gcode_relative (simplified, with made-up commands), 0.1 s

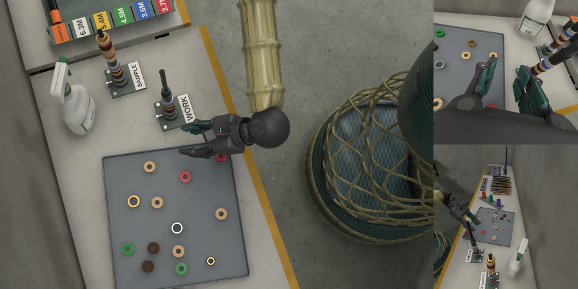R 694 142 139, 71 0 -71, 0 -100 0, 44. Camera 642 452 1371, -1 -24 -97, -100 -8 2

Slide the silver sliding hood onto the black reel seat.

G91 G1 X0.2 Y22.7 Z-2.5
